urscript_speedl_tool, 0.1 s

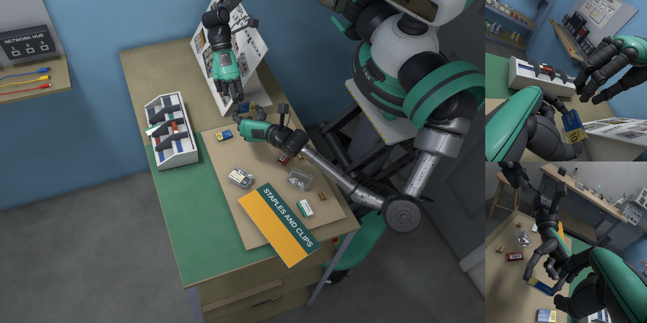R 5 861 842, 16 98 -9, 16 -12 -98, 26, tips 15 27 125, 24 67 125, 7 67 126, -10 40 66, -21 39 59. L 36 917 829, -14 30 94, 98 -13 18, 32, tips 15 -13 124, 15 -75 125, 7 -45 62, -10 -43 56, -22 -42 51. Base. Camera 1926, 2 82 57, 100 -3 0

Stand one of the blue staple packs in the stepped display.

speedl(in_tool([0.037, 0.001, -0.003, -0.06, -0.02, -0.25]), a=5) # right
rq_move(187) # right
set_thumb([0.000, 0.000, 0.000]) # right
set_index([0.000, 0.000, 0.000]) # right
set_middle([0.000, 0.000, 0.000]) # right
set_ring([0.000, 0.000, 0.000]) # right
set_little([0.000, 0.000, 0.000]) # right
speedl(in_tool([0.018, 0.009, 0.010, 0.11, 0.41, -0.28]), a=5) # left
rq_move(211) # left
set_thumb([0.000, 0.000, 0.000]) # left
set_index([0.000, 0.000, 0.000]) # left
set_middle([0.000, 0.000, 0.000]) # left
set_ring([0.000, 0.000, 0.000]) # left
set_little([0.000, 0.000, 0.000]) # left
set_base([0.000, 0.000, 0.00])
